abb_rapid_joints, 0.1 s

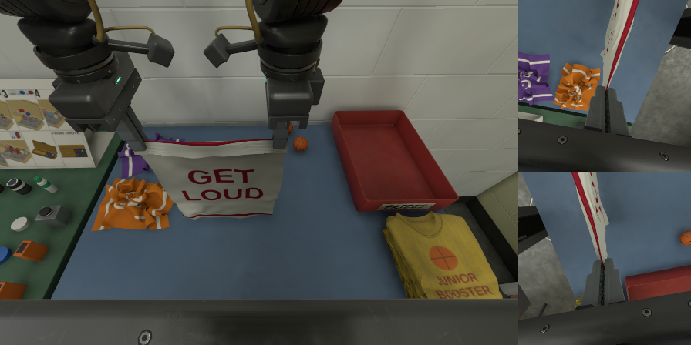R joints 134 8 -94 116 -70 39 112, 371 -34 1177, 0 0 -100, 100 3 0, 3. L joints 141 32 -104 132 -70 41 -77, 366 197 1177, 0 0 -100, -100 -2 0, 2. Torso joints 743. Base. Head 0 54. Camera 123 0 1429, 58 0 -81, 0 -100 0
T_ROB_R: MoveAbsJ [133.5,8.0,-94.3,116.5,-70.1,38.9,112.3], vmax, fine, tool0;
T_ROB_R: g_MoveTo 2.9;
T_ROB_L: MoveAbsJ [140.6,32.3,-103.7,132.4,-70.4,40.6,-76.5], vmax, fine, tool0;
T_ROB_L: g_MoveTo 2.5;
Set_torso [742.9];
Set_base [0.0,0.0,0.0];
Set_head [-0.1,54.4];

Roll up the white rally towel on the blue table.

T_ROB_R: MoveAbsJ [132.5,8.0,-93.4,120.5,-69.3,35.6,116.4], vmax, fine, tool0;
T_ROB_R: g_MoveTo 5.2;
T_ROB_L: MoveAbsJ [139.7,33.0,-102.7,136.6,-69.0,37.4,-72.4], vmax, fine, tool0;
T_ROB_L: g_MoveTo 0.6;
Set_base [-0.2,0.0,0.0];
